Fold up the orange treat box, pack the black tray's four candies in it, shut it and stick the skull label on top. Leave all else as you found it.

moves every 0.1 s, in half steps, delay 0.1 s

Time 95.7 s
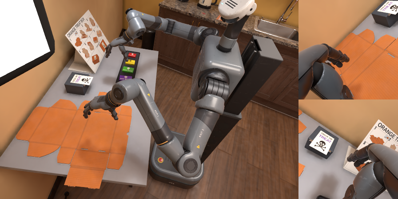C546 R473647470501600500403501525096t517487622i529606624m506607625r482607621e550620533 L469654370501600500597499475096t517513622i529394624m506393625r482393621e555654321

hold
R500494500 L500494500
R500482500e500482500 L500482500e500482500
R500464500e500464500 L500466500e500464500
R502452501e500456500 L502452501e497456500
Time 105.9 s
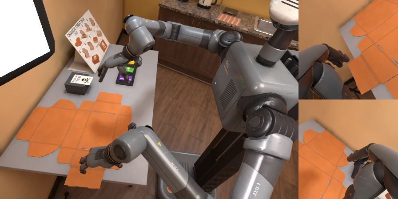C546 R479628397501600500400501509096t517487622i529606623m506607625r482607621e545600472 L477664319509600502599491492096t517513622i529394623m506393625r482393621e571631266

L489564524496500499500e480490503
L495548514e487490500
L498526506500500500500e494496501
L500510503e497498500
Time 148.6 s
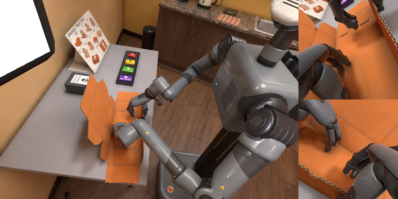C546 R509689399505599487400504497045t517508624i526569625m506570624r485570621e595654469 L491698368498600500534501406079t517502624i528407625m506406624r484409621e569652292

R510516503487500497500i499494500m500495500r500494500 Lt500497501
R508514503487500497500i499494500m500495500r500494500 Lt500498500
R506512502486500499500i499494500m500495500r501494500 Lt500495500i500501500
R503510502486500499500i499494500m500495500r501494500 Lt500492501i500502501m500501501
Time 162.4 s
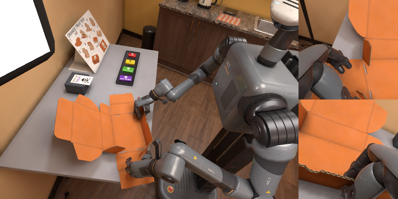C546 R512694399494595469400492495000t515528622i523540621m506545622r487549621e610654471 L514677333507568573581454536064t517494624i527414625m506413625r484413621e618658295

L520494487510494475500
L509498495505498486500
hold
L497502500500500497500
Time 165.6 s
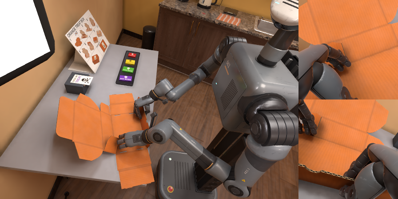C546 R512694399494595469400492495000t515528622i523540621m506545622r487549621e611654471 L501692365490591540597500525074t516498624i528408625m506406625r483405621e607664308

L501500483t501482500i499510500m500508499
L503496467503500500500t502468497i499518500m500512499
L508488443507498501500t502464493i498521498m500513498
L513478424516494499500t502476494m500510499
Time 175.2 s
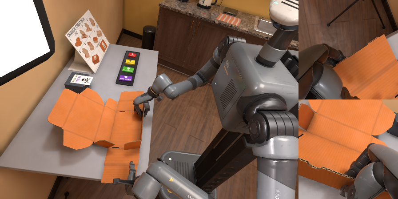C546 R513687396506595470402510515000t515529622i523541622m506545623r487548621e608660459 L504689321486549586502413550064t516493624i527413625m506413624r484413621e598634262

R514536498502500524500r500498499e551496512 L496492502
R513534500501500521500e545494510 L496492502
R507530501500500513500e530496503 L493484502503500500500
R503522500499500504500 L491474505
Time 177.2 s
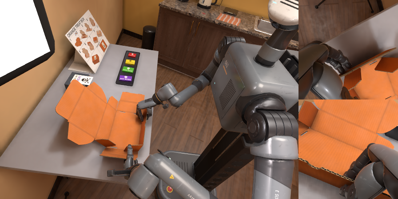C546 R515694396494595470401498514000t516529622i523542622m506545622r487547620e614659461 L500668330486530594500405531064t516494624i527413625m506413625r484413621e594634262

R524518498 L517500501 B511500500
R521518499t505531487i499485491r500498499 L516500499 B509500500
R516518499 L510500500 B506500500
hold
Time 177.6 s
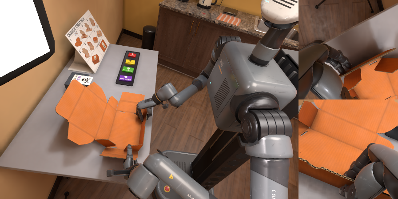C546 R515694396494595470401498514000t516529622i523542622m506545622r487547620e614659462 L500668330486530594500405531064t516494624i527413625m506413625r484413621e594633262

hold
hold
R500502500500500500500 L498504499501506508500t500506500i501494500m500494500r499494500
R499504502 L500506497502510517500t500512500i501488500m500488500r499486499
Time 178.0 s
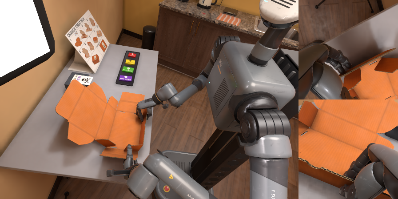C546 R515694396494595470401498514000t516529622i523542622m506545622r487547620e614659462 L500668330487529595504405530066t516494624i527412625m506412625r484412621e594634262

R498508499 L502508497504516528500t500516499i502484499m500483500r498480499
R500510500 L504510495505522536500t501514498i501487499m500482500r498483499
L503512492505524539500i501492498m500486499r499492500
L502512494507526540500i500497499m500495500r500499500
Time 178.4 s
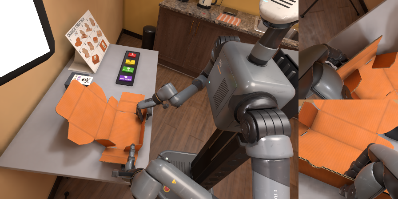C546 R515694396493595470401497514000t516529622i523542622m506545622r487547620e614659462 L501670329493525597527407526096t517510623i529394624m506393625r482392621e601636264

R500510500 L502512494507526540500m500501500
L502512494507524540500i500497499m500503500
L502512494505524542500
L501512496505526542500i500497499m500501500
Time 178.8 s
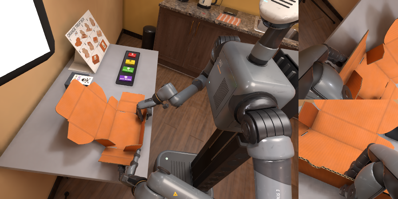C546 R515694396493595470401497514000t516529622i523542622m506545622r487547620e614659462 L502672327507519598562423511096t517512622i529394623m506392624r482393621e605639267

L501510496505526542500
L501510493505526539500
L502510494505526539500
L501510496505526542500i500501500
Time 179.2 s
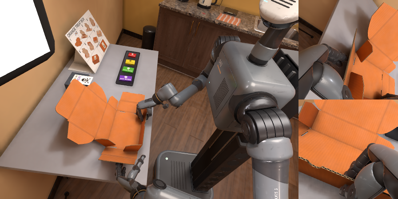C546 R515694396493595470401497514000t516529622i523542622m506545622r487547620e614659462 L503674326518519596581442496096t517513622i529392623m506393624r482393621e605644271

L502510494505524542500
L501510496505524539500i500502501
L497512498505524536500
L485510503504522534500
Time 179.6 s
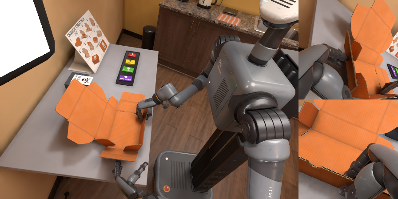C546 R515694396493595470401497514000t516529622i523542622m506545622r487547620e614659462 L504677325530522593593470478096t517512622i529392622m506393624r482393621e601649276

L459510517503514522500i500503501
L437510529501506511500
L438508531
L454506523
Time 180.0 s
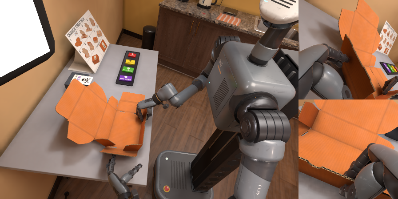C546 R515694396493595470401497514000t516530622i523542622m506545622r487547620e614659462 L493679330535525591594485469096t517512622i529395624m506393624r482393621e588652280

L477502513
L494500505i500499499
Li500498499
hold
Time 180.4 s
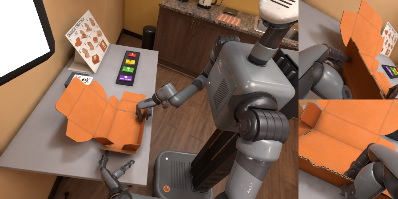C546 R515694396493595470401497514000t516530622i523542622m506545622r487547619e614659462 L490679331534525591594484469096t517512622i529395624m506393624r482393621e585652281

hold
R502508501 L500500500i500500499
R502506501500498497500 L503500500i500501500
R500504503500494497500 L510500500500496500500i500504501
R499502507501490498500 L519500502500492500500i499505502
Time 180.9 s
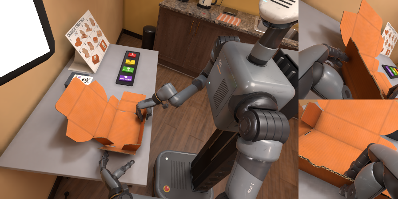C546 R515694396494595469401498512000t516529622i523542622m506544622r487546619e613658463 L491679331533525591594484470096t517513622i529395623m506393624r482393621e587652281

R496502512501488498500 L529500502500488500500i499506502
R493502512501486498500 L532498502500484500500i499506502
R494504511500486500500 L527500501500486500500i499506502
R495508509498488499500 L520500500502490501500i499506501
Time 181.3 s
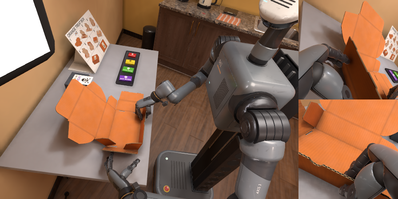C546 R514694398497595469400497503000t516529622i523543622m506544622r488546619e611656468 L497679331523525594597484480096t517513622i528401625m506393624r482393621e599653281

R496514505 L512502501
R498520503501496498500 Li500504501
R499522502501498498500 Li500501501
R499524502 L499502502
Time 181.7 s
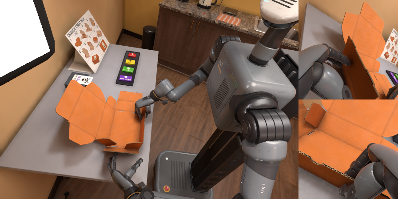C546 R514694398497595469400497499000t517529622i523542622m506543622r488545619e610655469 L499679331521525595597485483096t517513622i528405626m506393624r482393621e601653282

Li500501500
Li500500499
Li500499499
hold
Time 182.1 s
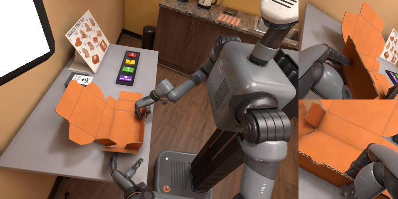C546 R514694398497595469400497500000t517529622i523542622m506543622r488545619e610655469 L499679332521525595597485482096t517513622i528405626m506393624r482393621e601653282

hold
Li500499500
L493500502
L492502501
hold
L496502502
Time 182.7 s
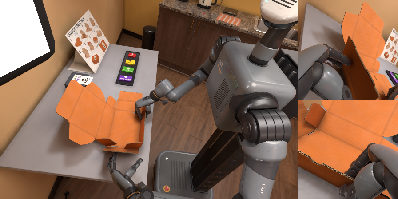C546 R514694398497595469400497499000t517529622i523542622m506543622r488545619e610655469 L498679332521525595597485482096t517513622i528404626m506393624r482393621e601653282

Li500501500
hold
L489502501500498497500
L469506504501498493500
L445510506504498488500
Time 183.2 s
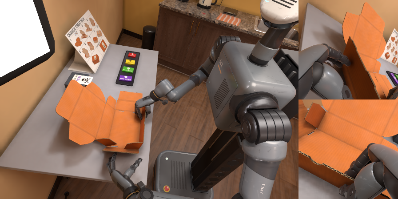C546 R514694398497595469400497499000t517529622i523542622m506543622r488545619e610655469 L494680332521524595597482483096t517513622i528405626m506393624r482393621e598653282

L418512508506496482500
L401514510504496478500
L396516510506496476500
L403516514507496478500i500496500
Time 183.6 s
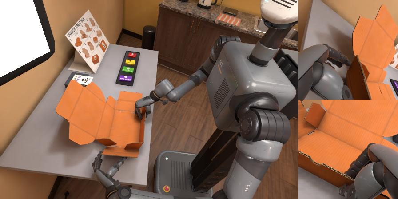C546 R514694398497595469400497499000t517529622i523542622m506543622r488545619e610655469 L476682334522516596594468484096t517513622i528405626m506393624r482393621e578653284

L423512524507502481500i501491498
L446510537509508482500i501491498
L469506550514514485500i501493498
R498524503502500491500 L490504555516520489500
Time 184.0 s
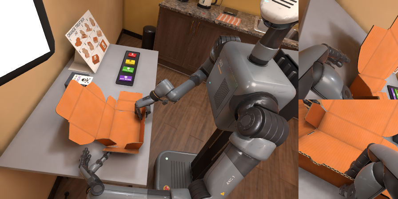C546 R514694398497595469400497500000t517529622i523542622m506543622r488545619e610655469 L465683342530504595587458475096t517514622i529396624m506393624r482393621e560650292

R493524502500500480500 L500506553515522497500
R490524503499500472500 L502506547513520503500
R490524503500498470500 L503506535510514503500
R493524502501498476500 L501506521506510502500t500498501
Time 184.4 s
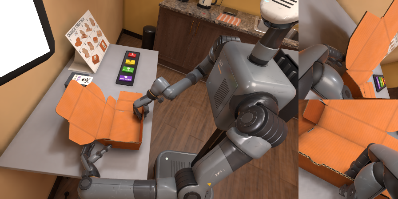C546 R512695399513594468401513499000t517529622i523542622m506543621r488545619e602656470 L467683351544494590582461458096t517514622i529394623m506393624r482393621e551648299

R499522502 L500502510
Lt499498501
hold
hold
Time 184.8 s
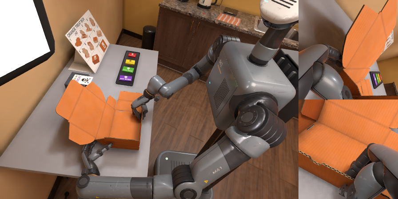C546 R512695399517593468402518499000t517529622i523542622m506543621r488545619e599656469 L467683352546493589581462455096t517513622i529394623m506393624r482393621e549648300

R502524501 Lt500498501
R502528501
R503534502
R503540502 L496504502
R503544502 L499504502502498501500
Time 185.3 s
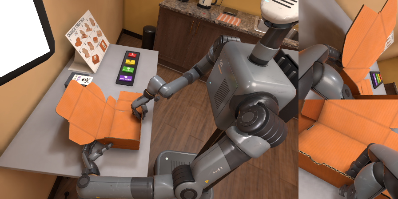C546 R512695399516593467401517499000t517528622i523541621m506542621r488545619e600656469 L467683352546494589581462455096t517512622i529394623m506393624r482393621e549647300

R503546502 L502504501
R506546502 L509502502504498505500
R506542502 L517500501504498511500
L524500501506496512500t499500500
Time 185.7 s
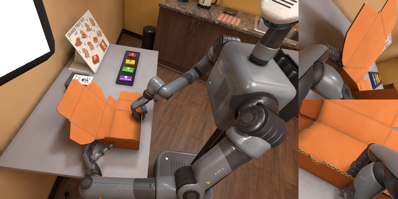C546 R511697398517593467402517499000t517527622i523540621m506541620r488545619e600656469 L470683352545494589584468456096t517512622i529394623m506393624r482393621e554650299

L526500500506496512500
L524500501504498511500t500501499
L522500502503498510500
L522500502501496508500
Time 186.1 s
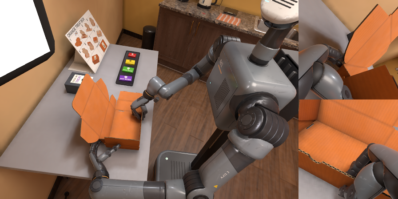C546 R511697398517593467402517499000t517527622i523540621m506541620r488545619e599656469 L476682352543495590587477457096t517512622i529394623m506393624r482393621e562654298

L522498502501496506500t500501500
L519500502499496502500
L516502502498496496500
L509506505497496490500t501500500m500501500
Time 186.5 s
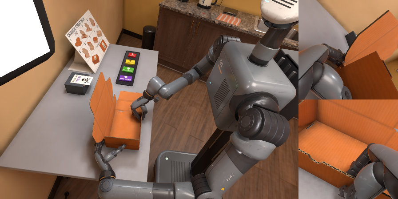C546 R511697398517593467402517499000t517527622i523540621m506541620r488545619e599656469 L481682352540496591589478460096t516513622i529394623m506392624r482392620e570657296

L502510504497496485500r500501501
Lt501500500r500502501
hold
Lr500504501
